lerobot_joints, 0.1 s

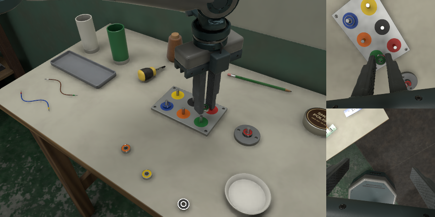R joints 97 7 -82 62 -88 101 -123, 710 4 1017, 0 0 -100, 0 -100 0, 128. L joints 102 62 -117 72 100 -76 112, 629 599 855, 0 0 -100, 97 26 0, 21. Torso joints 645. Camera 453 177 1293, 13 70 -70, 97 -23 -5
{"right_j1.pos": 96.6, "right_j2.pos": 6.5, "right_j3.pos": -81.9, "right_j4.pos": 62.4, "right_j5.pos": -88.3, "right_j6.pos": 100.9, "right_j7.pos": -123.4, "right_grip.pos": 100, "left_j1.pos": 101.8, "left_j2.pos": 62.1, "left_j3.pos": -116.9, "left_j4.pos": 71.7, "left_j5.pos": 100.3, "left_j6.pos": -76.0, "left_j7.pos": 112.2, "left_grip.pos": 16, "t1.pos": 644.6}

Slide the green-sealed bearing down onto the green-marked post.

{"right_j1.pos": 96.7, "right_j2.pos": 6.5, "right_j3.pos": -81.8, "right_j4.pos": 62.3, "right_j5.pos": -88.3, "right_j6.pos": 100.9, "right_j7.pos": -123.5, "right_grip.pos": 100, "left_j1.pos": 102.7, "left_j2.pos": 62.8, "left_j3.pos": -119.2, "left_j4.pos": 74.4, "left_j5.pos": 100.7, "left_j6.pos": -74.6, "left_j7.pos": 113.8, "left_grip.pos": 0, "t1.pos": 643.8}
